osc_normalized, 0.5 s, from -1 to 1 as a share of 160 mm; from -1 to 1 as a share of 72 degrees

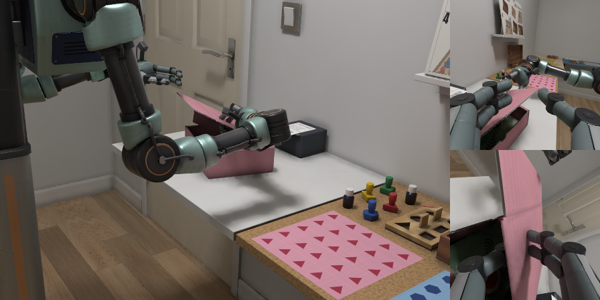R 459 -68 139, 6 97 -24, 52 17 84, 6, tips 0 -13 144, 12 9 145, -12 10 146. L 355 48 243, 36 -93 -7, -93 -36 3, 34, tips 0 26 145, 12 -25 146, -12 -25 147. Base. Camera -291 -1184 561, 52 78 -35, 84 -55 3

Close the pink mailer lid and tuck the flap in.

[0.004, -0.002, -0.002, 0.000, 0.000, 0.000, 1.00, 0.000, 0.000, 0.000, 0.000, 0.000, 0.000, 0.000, 0.000, 0.000, 0.416, -0.233, -0.180, 0.141, -0.009, -0.169, 0.46, 0.000, 0.000, 0.000, 0.000, 0.000, 0.000, 0.000, 0.000, 0.000, 0.000, 0.000, 0.000]
